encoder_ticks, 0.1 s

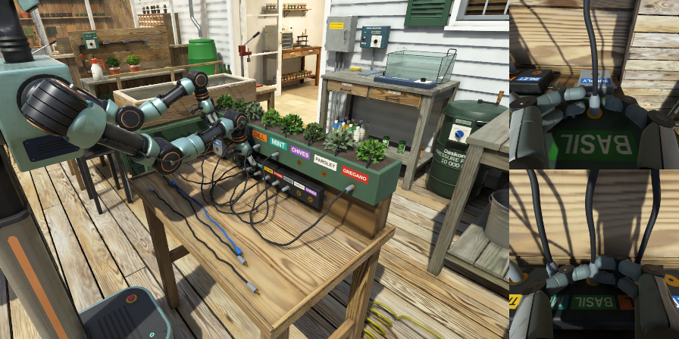R joints 43 -11 58 -9 -89 -87, 674 -142 50, 21 0 -98, -5 100 -1, 5, tips 0 -12 130, 12 9 131, -12 10 132. L joints 52 -14 64 -11 -105 -86, 675 116 167, 19 0 -98, 4 100 1, 21, tips 0 20 129, 12 -19 130, -12 -19 131. Torso joints 708. Base. Camera -3 -1005 629, 56 68 -47, 76 -65 -3
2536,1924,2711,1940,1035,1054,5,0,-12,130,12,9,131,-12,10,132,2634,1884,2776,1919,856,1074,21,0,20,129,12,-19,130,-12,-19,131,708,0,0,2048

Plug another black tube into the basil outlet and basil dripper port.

2533,1924,2716,1940,1034,1054,0,0,13,109,12,-11,117,-12,-13,115,2633,1883,2779,1919,855,1073,20,0,18,129,12,-16,130,-12,-16,131,708,0,0,2048
